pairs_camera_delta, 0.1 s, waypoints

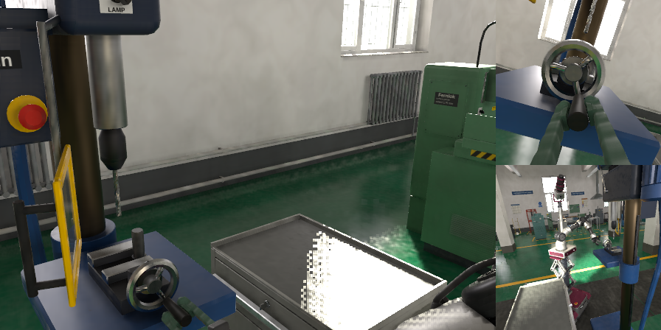R -119 255 761, -61 -23 76, 69 -62 37, 17. Camera 1612, 0 -96 -30

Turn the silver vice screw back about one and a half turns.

position x=+12 y=-25 z=+3 rotation rx=+22.1 ry=+8.6 rz=-26.4 grip=-8
